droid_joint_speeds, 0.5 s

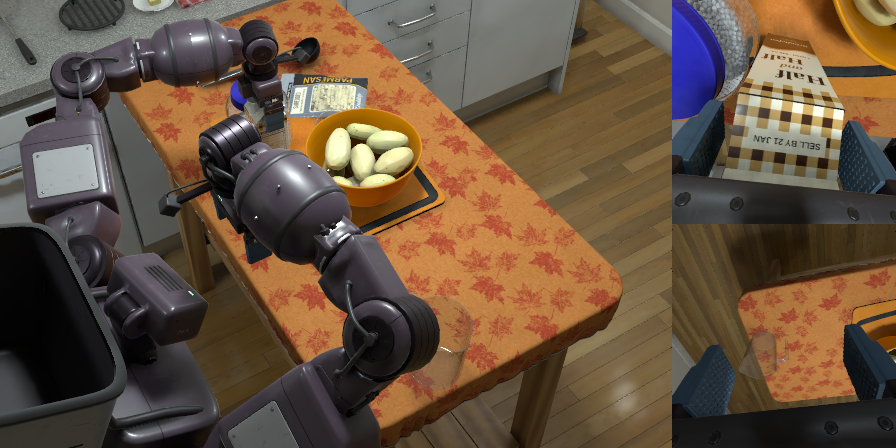R joints 152 47 -67 107 -42 99 -78, 387 39 1324, 0 0 -100, 0 100 0, 94. L joints 134 98 -111 89 109 -88 9, 643 512 1102, -1 1 -100, -9 -100 -1, 94. Torso joints 152. Camera 82 -826 2329, 32 59 -74, 86 -50 -3

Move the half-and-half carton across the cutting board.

[0.00, 0.00, 0.00, 0.00, 0.00, 0.00, 0.00, 0.00, 0.00, 0.00, 0.00, 0.00, 0.00, 0.00, 0.00, 0.43, 0.000]
